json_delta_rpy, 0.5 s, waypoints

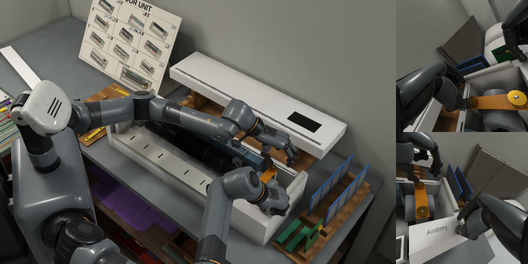R 614 -164 146, 3 17 -99, 97 -23 0, 5, tips 17 31 124, 25 61 125, 6 44 75, -13 40 67. L 714 -24 166, 22 -13 -97, -82 51 -26, 39, tips 17 -19 124, 26 -75 125, 6 -75 125, -13 -40 67. Base. Camera 173 -793 1165, 24 68 -69, 94 -33 0

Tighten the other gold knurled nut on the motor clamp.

{"right": {"position": {"x": 0.5, "y": 0.4, "z": -7.2}, "rotation": {"roll": -0.2, "pitch": 0.0, "yaw": -0.1}, "grip": 0.06, "thumb": {"thumb_x": 0.9, "thumb_y": -0.1, "thumb_z": 0.7}, "index": {"index_x": -0.2, "index_y": 0.6, "index_z": 0.4}, "middle": {"middle_x": 0.0, "middle_y": 0.1, "middle_z": 0.1}, "ring": {"ring_x": 0.0, "ring_y": 0.8, "ring_z": 0.1}}, "left": {"position": {"x": -2.4, "y": 1.4, "z": -1.6}, "rotation": {"roll": 1.5, "pitch": 3.0, "yaw": 3.9}, "grip": 0.36, "thumb": {"thumb_x": 0.0, "thumb_y": -2.2, "thumb_z": -0.2}, "index": {"index_x": 0.0, "index_y": 3.2, "index_z": -0.5}, "middle": {"middle_x": 0.0, "middle_y": 2.7, "middle_z": 0.0}, "ring": {"ring_x": 0.1, "ring_y": 0.7, "ring_z": 0.5}}, "base": {"forward": 0.1, "left": 0.0, "turn_left": 0.0}}
